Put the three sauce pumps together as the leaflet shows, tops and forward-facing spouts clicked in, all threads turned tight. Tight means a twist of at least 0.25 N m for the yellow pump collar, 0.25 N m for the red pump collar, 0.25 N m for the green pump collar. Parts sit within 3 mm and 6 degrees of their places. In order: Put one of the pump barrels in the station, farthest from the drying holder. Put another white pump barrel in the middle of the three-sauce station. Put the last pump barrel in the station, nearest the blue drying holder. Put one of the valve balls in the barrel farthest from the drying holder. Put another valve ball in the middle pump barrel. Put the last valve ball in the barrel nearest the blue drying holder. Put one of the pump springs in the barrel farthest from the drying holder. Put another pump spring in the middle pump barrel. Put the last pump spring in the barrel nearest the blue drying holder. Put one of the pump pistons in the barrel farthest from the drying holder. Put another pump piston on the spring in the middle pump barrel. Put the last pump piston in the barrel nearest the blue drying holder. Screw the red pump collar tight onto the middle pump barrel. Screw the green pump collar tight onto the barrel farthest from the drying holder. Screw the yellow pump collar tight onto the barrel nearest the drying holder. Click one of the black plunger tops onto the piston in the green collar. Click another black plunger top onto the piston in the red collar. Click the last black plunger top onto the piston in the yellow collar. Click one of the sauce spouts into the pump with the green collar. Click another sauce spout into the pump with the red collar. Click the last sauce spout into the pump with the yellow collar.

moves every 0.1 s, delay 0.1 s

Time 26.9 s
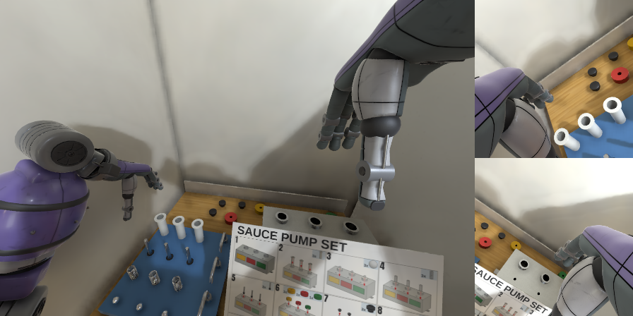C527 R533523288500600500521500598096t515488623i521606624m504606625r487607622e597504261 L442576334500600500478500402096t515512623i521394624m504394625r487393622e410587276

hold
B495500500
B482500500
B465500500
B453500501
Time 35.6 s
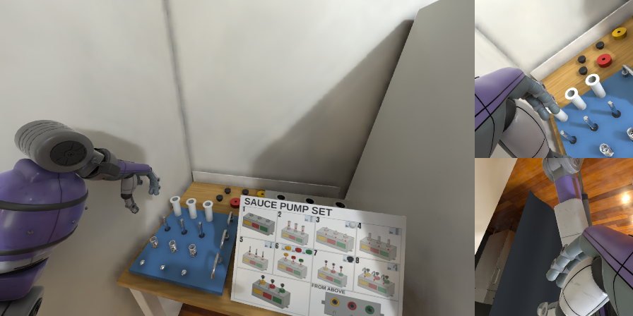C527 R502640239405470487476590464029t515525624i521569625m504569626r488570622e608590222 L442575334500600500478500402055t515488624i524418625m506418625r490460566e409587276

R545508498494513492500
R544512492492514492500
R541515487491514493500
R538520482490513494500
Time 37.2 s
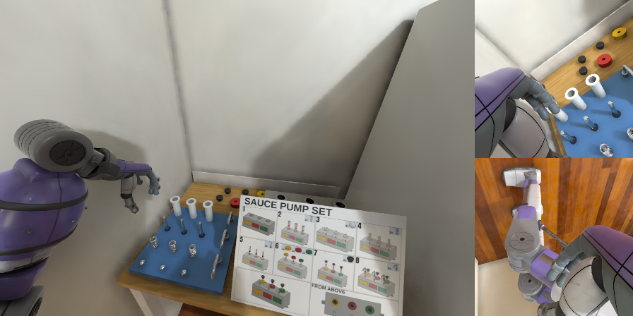C527 R554687210428522566475580446029t515525624i521569625m504569626r488570622e609583186 L442575334500600500478500402055t515488624i524418625m506418625r490460566e409586276

R503539478497515488500
R497538478496516488500
R493535477495515489500
R489531476494514491500
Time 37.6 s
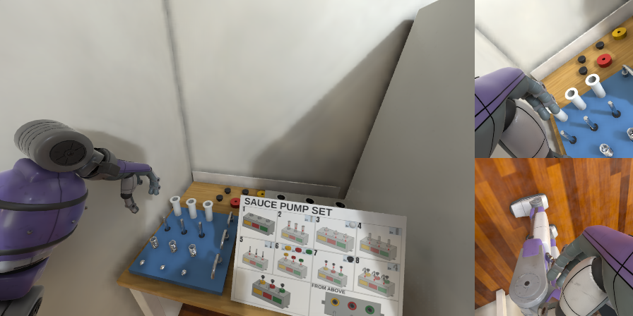C527 R556704201448535578477582448029t515525624i521569625m504569626r488570622e595592175 L442575334500600500478500402055t515488624i524418625m506418625r490460566e409586276

R487525479495512492500
R485519480495510494500
R486515483495508495500
R490510488496506497500
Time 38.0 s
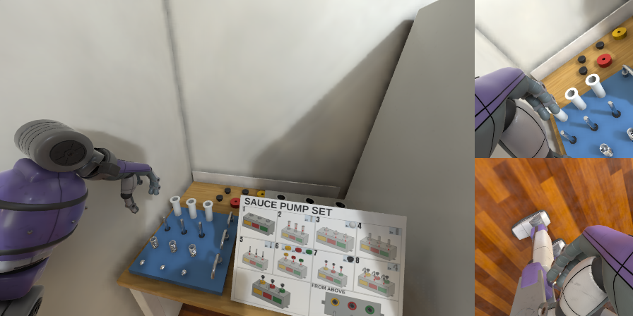C527 R551715191467546583476580446029t515525624i521569625m504569626r488570622e579599169 L442575334500600500478500402055t515488624i524418625m506418625r490460566e409586276

R494506493497504498500
hold
R499501499
hold
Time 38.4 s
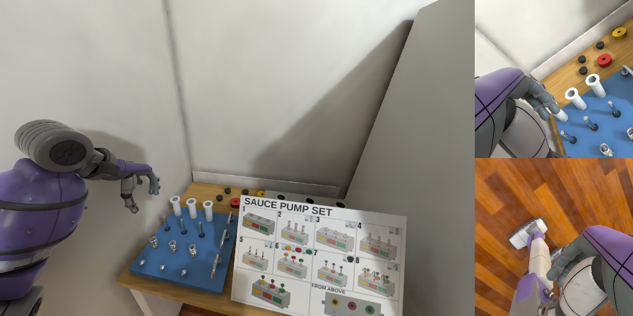C527 R549719188474550582475579444029t515525624i521569625m504569626r488570622e573601167 L442575334500600500478500402055t515488624i524418625m506418625r490460566e409586276

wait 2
B504496494
B511489485
B519481474
B526474465
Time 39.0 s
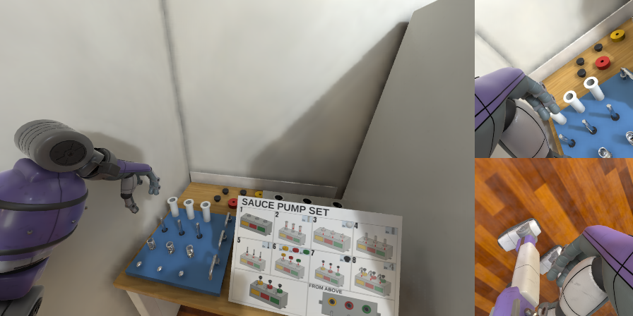C527 R549719188474550582476579444029t515525624i521569625m504569626r488570622e574601168 L443575334501600500478500402055t515488624i524418625m506418625r490460566e410587277

B531469458
B534465454
B533465453
B532466454
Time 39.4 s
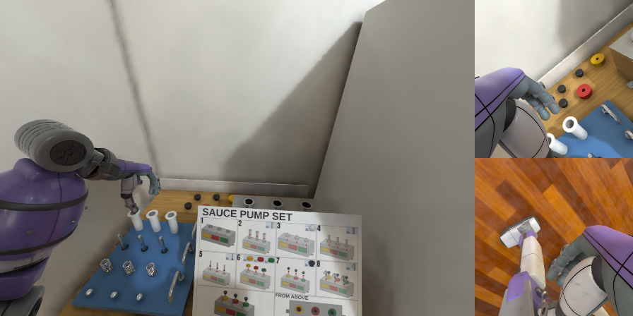C527 R549719188474551582475579444029t515525624i521569625m504569626r488570622e573601167 L442575334500600500478500402055t515488624i524418625m506418625r490460566e409586276

B530469458
B525474465
B519481473
B511489484
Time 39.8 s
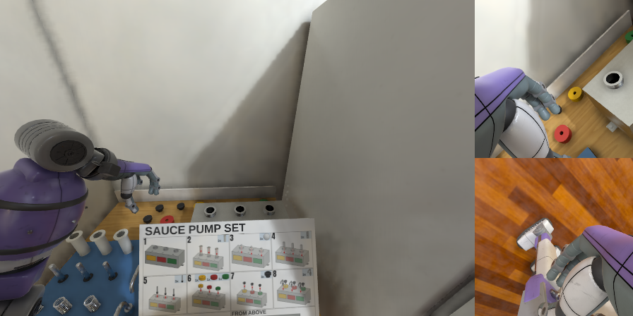C527 R548719188473551582475579443029t515525624i521569625m504569626r488570622e573601167 L442575334500600500479500402055t515488624i524418625m506418625r490460566e409586276

hold
hold
hold
hold
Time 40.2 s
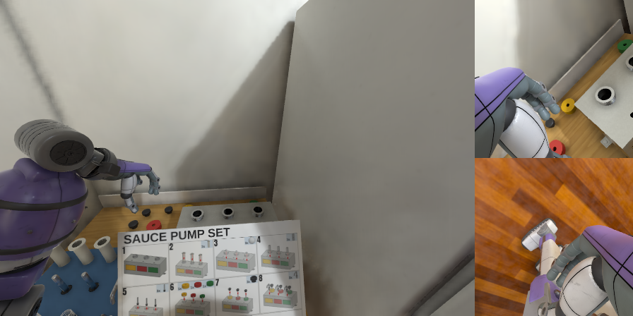C527 R549719188474551582475579444029t515525624i521569625m504569626r488570622e573601168 L442575334500600500479500402055t515488624i524418625m506418625r490460566e409586276

hold
hold
hold
hold
Le487492495
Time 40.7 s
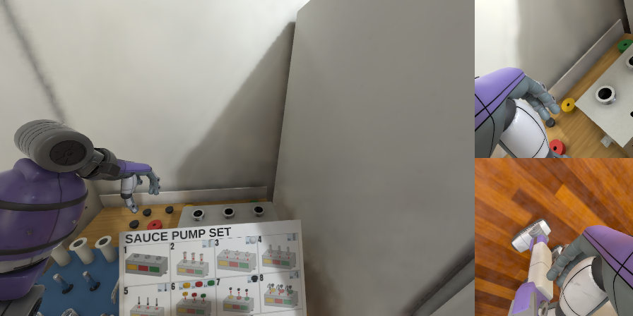C527 R549719188474551582475579444029t515525624i521569625m504569626r488570622e573601168 L442575334500600500478500402055t515488624i524418625m506418625r490460566e409586276

Le473480488
Le466471484
Le466467484
Le468465484
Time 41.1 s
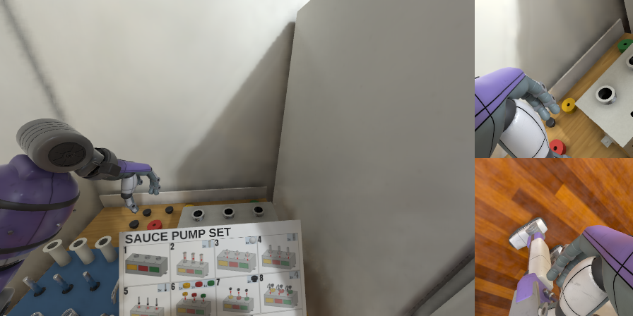C527 R549719188474550582475579444029t515525624i521569625m504569626r488570622e573601168 L442575334500600500478500402055t515488624i524418625m506418625r490460566e400580273

Le471461484
Le475458484
Le480459486
Le484460488
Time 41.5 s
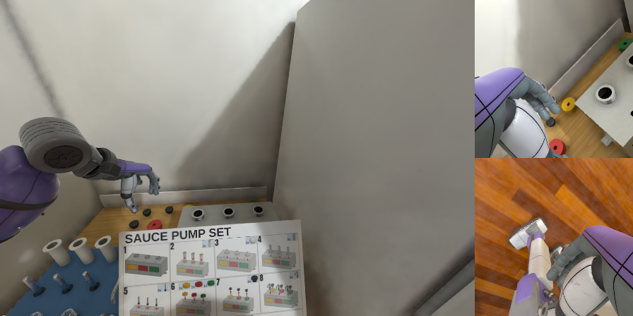C527 R549719188474551582475579444029t515525624i521569625m504569626r488570622e573600167 L442575334499600500478500402055t515488624i524418625m506418625r490460566e388564267

Le488465489
Le491470490
Le495476494
Le496482495
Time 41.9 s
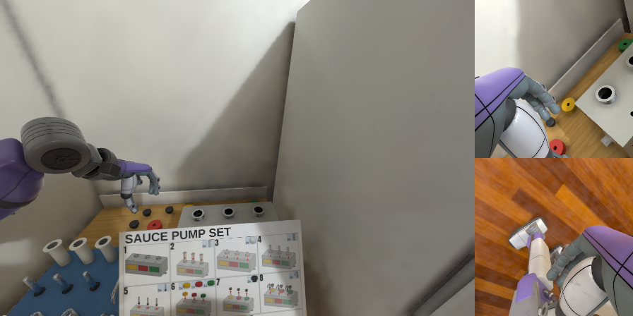C527 R549719188474550582475579444029t515525624i521569625m504569626r488570622e573601168 L442575334500600500478500402055t515488624i524418625m506418625r490460566e383549263

hold
Le498488498
hold
Le498492498
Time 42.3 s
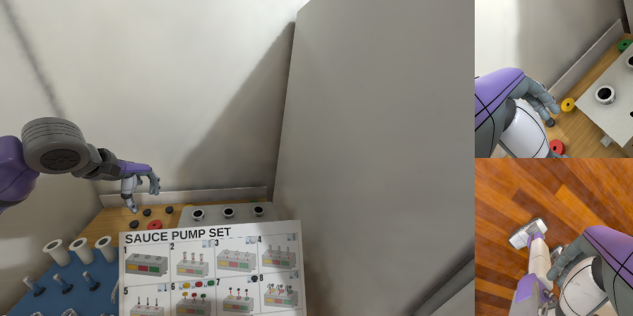C527 R549719188474551582475579444029t515525624i521569625m504569626r488570622e573601168 L443576334500600500478500402055t515488624i524418625m506418625r490460566e382544261

hold
hold
hold
hold
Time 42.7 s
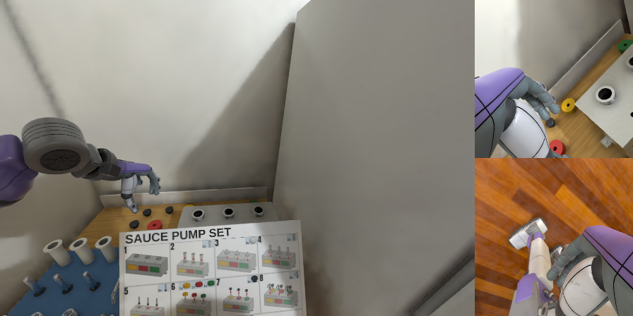C527 R549719188474551582475579444029t515525624i521569625m504569626r488570622e573601168 L442576334500600500478500402055t515488624i524418625m506418625r490460566e381542261

L494501500500501500500
L488504500500504500500
L477508500500507500500
L467512500500510500500
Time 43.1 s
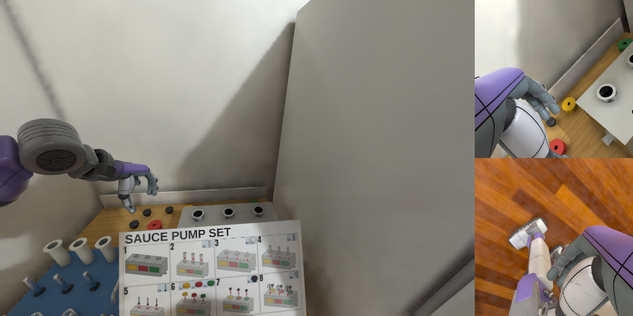C527 R549719188474551582475579444029t515525624i521569625m504569626r488570622e573601168 L440576334500600500476500403055t515488624i524418625m506418625r490460566e380541258

L456516500500514500500e493486471
L451519500500516500500e495490474
L449523501501516500500
L449527501501515500500
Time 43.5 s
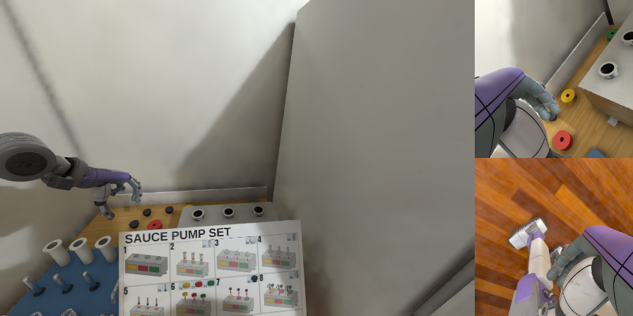C527 R548719188474551582475579444029t515525624i521569625m504569626r488570622e573601167 L424582334500600500459500409055t515488624i524418625m506418625r490460566e378535247

L453531500500515500500
L457535500500514500500
L466538500500511501500
L476537500500508501500
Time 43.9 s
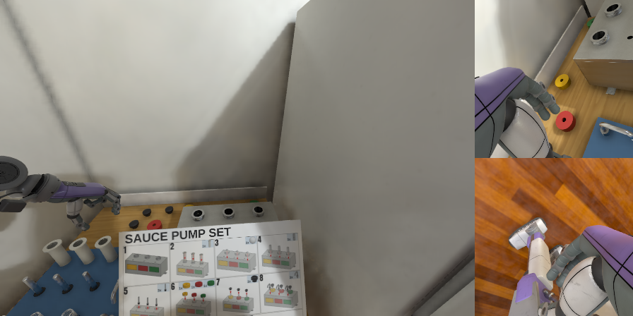C527 R549719188474551582475579444029t515525624i521569625m504569626r488570622e573601167 L404595335501600500441500419055t515488624i524418625m506418625r490460566e377535245

L485534500500505501500
L492528500
L498519500500501500500
L499512500
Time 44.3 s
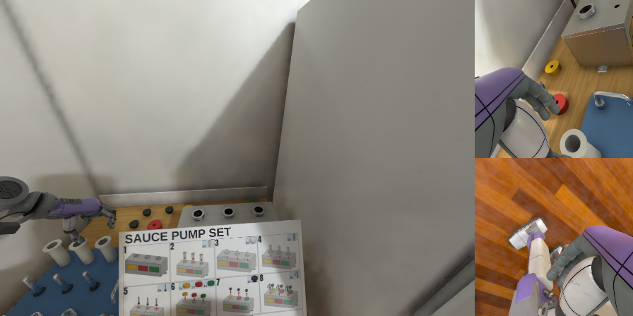C527 R549719188474551582475579444029t515525624i521569625m504569626r488570622e573601167 L397609335500600500435500424055t515488624i524418625m506418625r490460566e378538249

L500505500
hold
hold
hold
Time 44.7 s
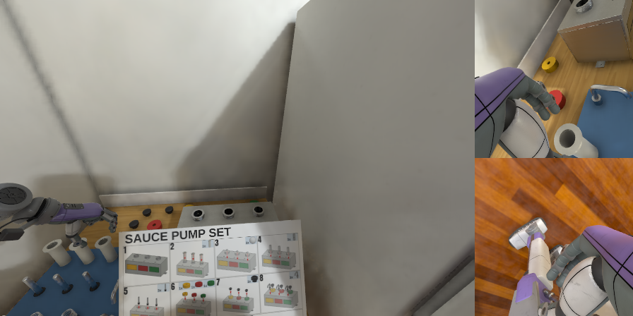C527 R549719188474551582475579444029t515525624i521569625m504569626r488570622e573601167 L396612335500600500434500425055t515488624i524418625m506418625r490460566e378539250

L501504501
L501509501
L502516501500501501500
L501521501
L501523501
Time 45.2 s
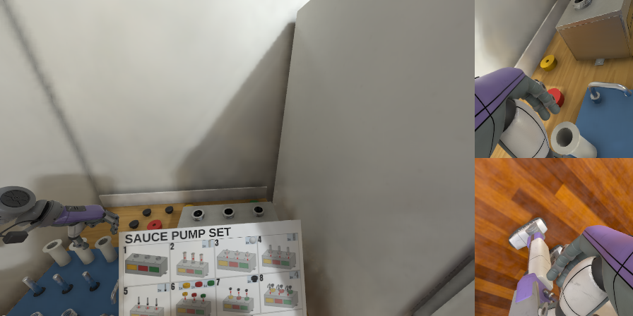C527 R549719188474551582475579444029t515525624i521569625m504569626r488570622e573601167 L397615335500600500434500425055t515488624i524418625m506418625r490460566e378540251

L500520500
L500514500
L501509500
hold
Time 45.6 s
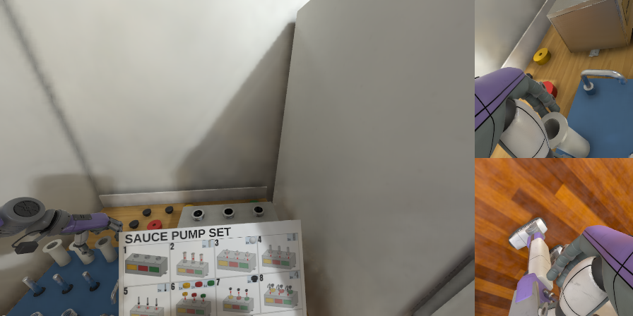C527 R549719188474551582475579444029t515525624i521569625m504569626r488570622e573601167 L397623335499600500434500425055t515488624i524418625m506418625r490460566e379543254

hold
hold
Lt500494500i500506500m500505500
Lt500488500i500511500m500511500
Lt500488500i500512500m500512500
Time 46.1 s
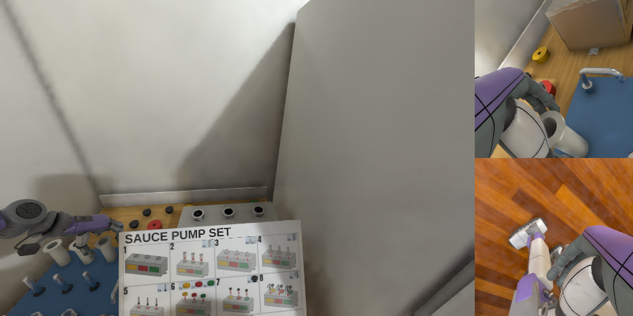C527 R549719188474551582475579444029t515525624i521569625m504569626r488570622e573601167 L397624336499600500434500425053t515487624i524419625m506419625r490460566e379543254

Lt500489500i500512500m500512500
Lt500490500m500510500
Lt500495500i500505500m500505500
Lt500501500i500501500m500500499
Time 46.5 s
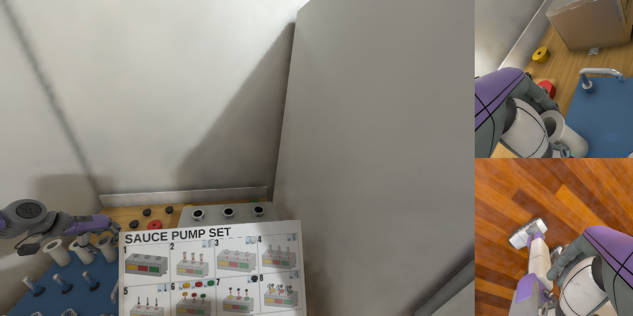C527 R549719188474551582475579444029t515525624i521569625m504569626r488570622e573601167 L397624336499600500434500425025t515474625i524433626m506434625r490460566e379543254

Lt501492497i499505498m500503498r500500498
Lt501483495i499509497m500507497r500500497
Lt502478493i499511497m499510497
L500498500r500500497
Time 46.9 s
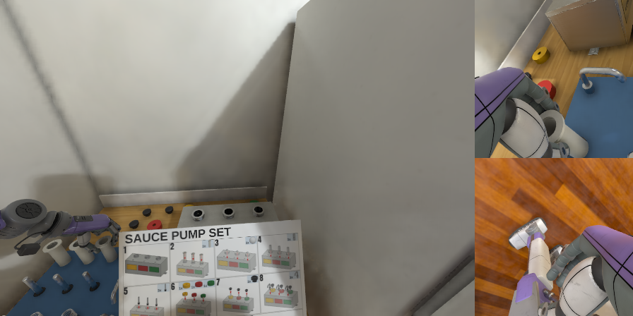C527 R549719188474551582475579444029t515525624i521569625m504569626r488570622e573601167 L397624336499600500434500425023t515472624i524435625m506435625r490460565e379543254

L500493500i498512497m499510497r500500497
L500483500m500510496
L501471501t502480493i498512496r500500497
L507462503501502499500
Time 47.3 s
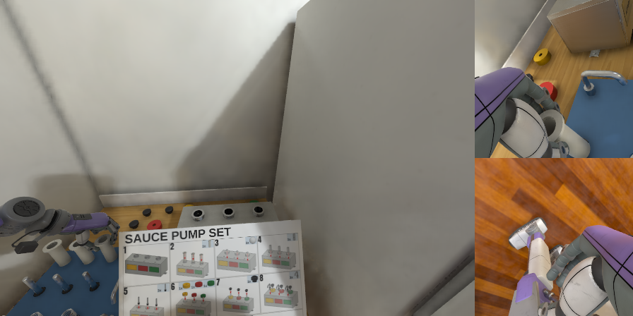C527 R549719188474551582475579444029t515525624i521569625m504569626r488570622e573600167 L397621335499600500434500425021t515472624i524435625m505436625r490460561e379542253

L515456506501504498500
L525459510502506498500r500499497
L535465513502507498500
L543473515503508497500
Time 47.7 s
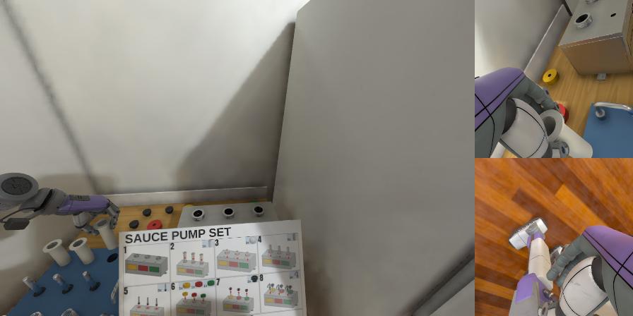C527 R549719188474551582475579444029t515525624i521569625m504569626r488570622e573601167 L403604338501600502430502429021t515472624i524436625m506436625r490459558e378539251

L548479515503509497500t502479494r500499499
L549483513502509497500
L550484513502508497500
L550485512502507497500
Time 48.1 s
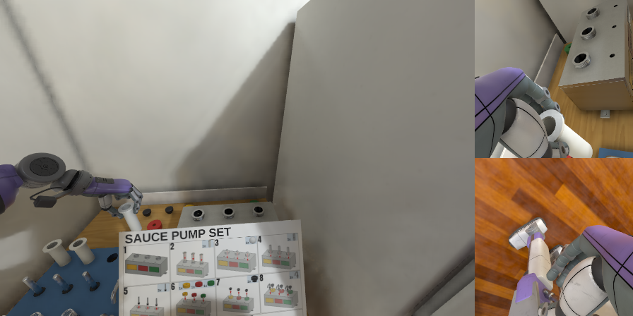C527 R549719188474551582475579444029t515525624i521569625m504569626r488570622e573601167 L423595343505600505422507438021t515472624i524436625m506436625r490458556e380542258

L553486511502507496500e510507524
L551487510502506497500e512506525
L553487510502506497500e514505527
L553489509502506497500
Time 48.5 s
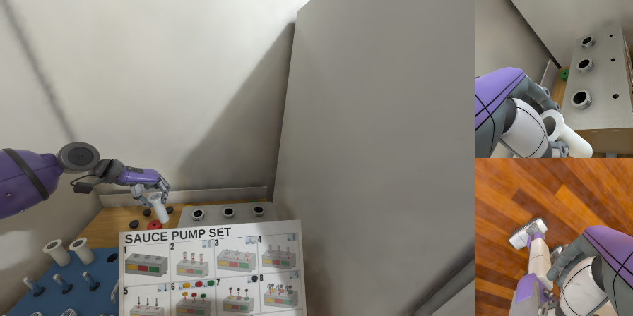C527 R549719188474551582475579444029t515525624i521569625m504569626r488570622e573601168 L444589348510599507417513446021t515472624i524436625m506436625r490458556e385546268

L552488509502506497500
L551488508501505498500
L552490508501505498500
L552490508502505498500
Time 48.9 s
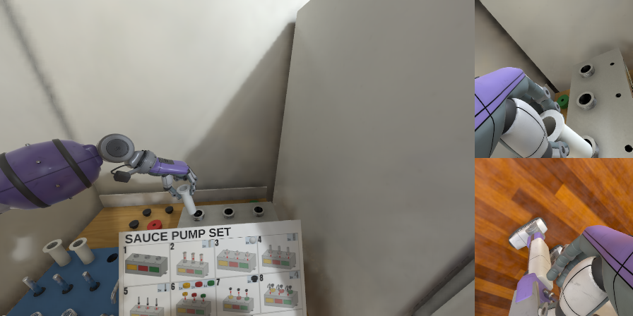C527 R549719188474551582475579444029t515525624i521569625m504569626r488570622e573601168 L466584351514599508413516453021t515472624i524436625m506436625r490458556e393548280

L553490508502505497500
L553491507501505497500e530500528
L553493507501505498500
L553496507501504498500
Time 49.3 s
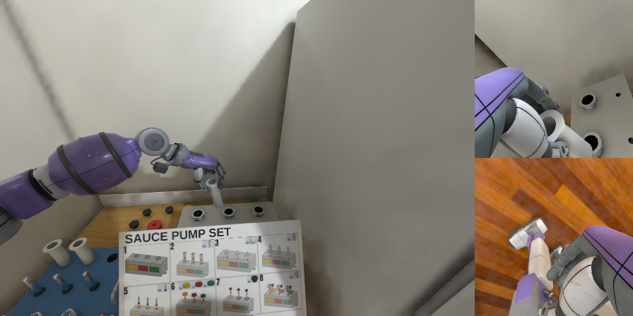C527 R549719188474551582475579444029t515525624i521569625m504569626r488570622e573601168 L488580354518598508410520460021t515472624i524436625m506436625r490458556e405550292

L552501507501504498500
L550505506501504498500
L544510505502503498500
L535515504501503498500e525506511
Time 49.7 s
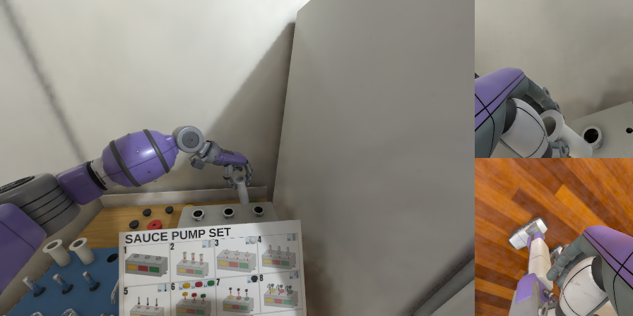C527 R549719188474551582475579444029t515525624i521569625m504569626r488570622e573601168 L510580356521597508409522466021t515472624i524436625m506436625r490458556e420552301

L522519503
L511518501
L505513500
L501508500
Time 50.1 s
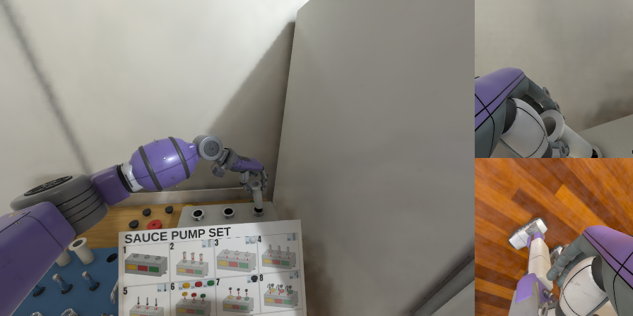C527 R548718188474551582475579444029t515525624i521569625m504569626r488570622e573600167 L521586357523597508408524469021t515472624i524436625m506436625r490458556e428554304

hold
hold
hold
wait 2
L500502501
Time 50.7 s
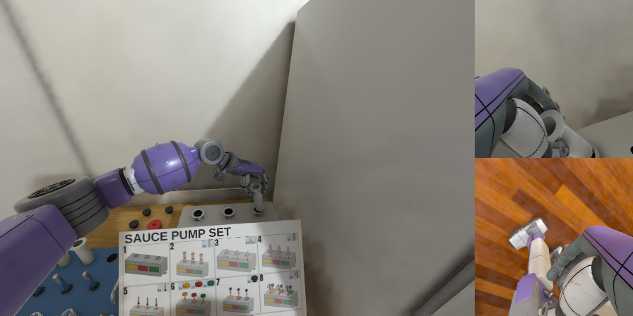C527 R549718188474551582475579444029t515525624i521569625m504569626r488570622e573600167 L521588357523597508408524469021t515472624i524436625m506436625r490458556e428555304

L500503501
L500505500
L499505499
L498505499
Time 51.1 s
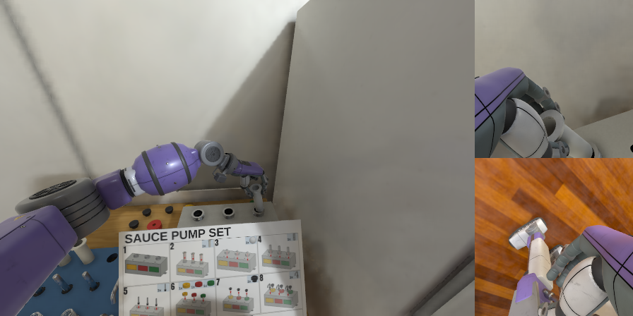C527 R549718188474551582475579444029t515525624i521569625m504569626r488570622e573600167 L521590357523597508408524469021t515472624i524436625m506436625r490458556e429556304

L496503499
L495503498
L495504498500500501500
L499501500499500503500
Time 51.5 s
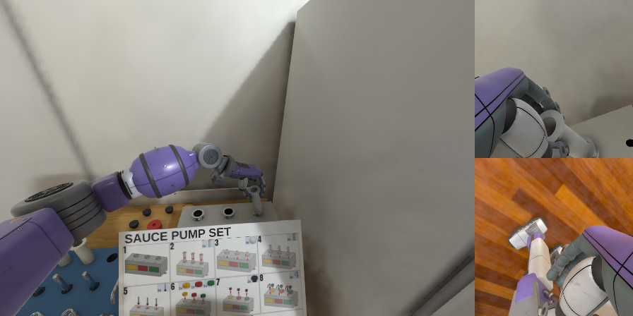C527 R549718188474551582475579444029t515525624i521569625m504569626r488570622e573600167 L520591357523597508408524469021t515472624i524436625m506436625r490458556e427557303

L503500501498500506500t503479493i497513496m500509497r500499500
L506499502497500508500
L506499503497500508500
L506500503497500508500
